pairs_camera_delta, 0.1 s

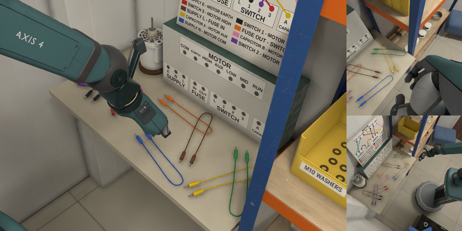R -62 6 818, -21 7 98, 72 69 11, 18, tips 17 24 106, 17 70 107, 6 43 74. Base. Camera 1717, 1 -72 -70

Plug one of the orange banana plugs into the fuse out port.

position x=+0 y=+0 z=+0 thumb thumb_x=+0 thumb_y=+0 thumb_z=+0 index index_x=+0 index_y=+1 index_z=+1 middle middle_x=+0 middle_y=+0 middle_z=+1 | base forward=+0 left=+0 turn_left=+5.6
